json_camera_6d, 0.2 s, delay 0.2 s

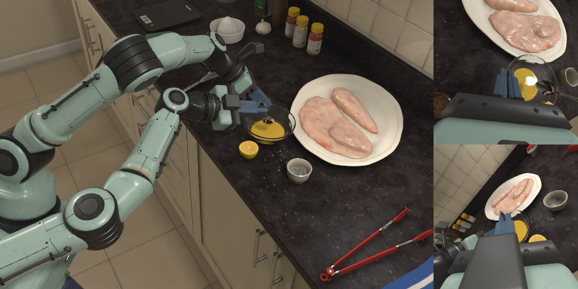R 104 -84 1040, 90 0 43, 13 95 -27, 1. L 131 -113 1181, 67 56 49, 11 58 -81, 6. Camera 1722, 0 -71 -70
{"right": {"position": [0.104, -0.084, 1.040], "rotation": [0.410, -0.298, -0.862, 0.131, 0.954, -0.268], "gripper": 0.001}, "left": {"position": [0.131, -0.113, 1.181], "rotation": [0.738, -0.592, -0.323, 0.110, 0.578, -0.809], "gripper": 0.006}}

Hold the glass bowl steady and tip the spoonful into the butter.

{"right": {"position": [0.105, -0.082, 1.009], "rotation": [0.415, -0.201, -0.887, 0.044, 0.978, -0.202], "gripper": 0.000}, "left": {"position": [0.131, -0.113, 1.181], "rotation": [0.742, -0.590, -0.320, 0.111, 0.578, -0.809], "gripper": 0.000}}
